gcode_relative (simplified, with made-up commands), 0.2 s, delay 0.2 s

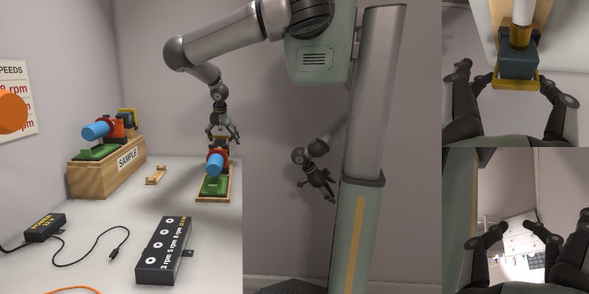R -40 -223 716, -61 -17 -78, 10 -99 14, 25, tips 0 -22 145, 23 102 129, 0 21 146, -23 101 131. L 453 -151 948, 14 -37 -92, 94 34 1, 69, tips 0 45 145, 23 -79 145, 0 -42 146, -23 -79 145. Base. Camera -33 945 1241, 39 -88 -27, -91 -40 -1

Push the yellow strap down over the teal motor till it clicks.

T1 G91 G1 X-0.3 Y0.0 Z-0.1 A0.0 B0.0 C0.0 S24.9
T2 G91 G1 X-0.2 Y-0.1 Z0.9 A0.0 B0.0 C0.0 S54.8
T2 M100 (thumb) 0.0 10.7 5.5
T2 M100 (middle) 0.0 -12.7 10.9
